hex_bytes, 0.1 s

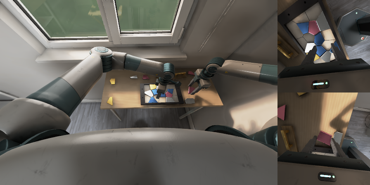R 413 635 364, 0 100 0, 1 0 -100, 64. L 155 645 333, 1 100 1, -31 1 -95, 64. Base. Camera 699, 0 88 47, 100 0 0

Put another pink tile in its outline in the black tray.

68F7C08007FE7FD7B19496DF8C77FD8087F58FC807800800800
